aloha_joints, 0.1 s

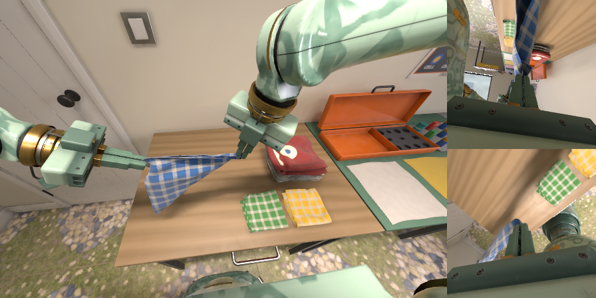R joints 133 36 -104 129 132 -81 149, 366 -85 1094, 14 17 -98, -58 -79 -22, 2. L joints 51 67 -33 132 135 -71 -18, 367 139 1092, 4 -84 -53, 100 2 5, 2. Torso joints 312. Base. Head -8 48. Camera 154 -11 1346, 66 -9 -74, -14 -99 0
[0.885, 1.167, -0.570, 2.312, 2.359, -1.238, -0.312, 0.02, 2.329, 0.635, -1.818, 2.255, 2.308, -1.418, 2.592, 0.02, 0.312, 0.000, 0.000, 0.000, -0.139, 0.837]

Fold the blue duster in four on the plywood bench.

[0.878, 1.174, -0.562, 2.311, 2.363, -1.236, -0.327, 0.05, 2.333, 0.632, -1.822, 2.253, 2.312, -1.426, 2.596, 0.00, 0.312, 0.000, 0.000, 0.000, -0.139, 0.837]
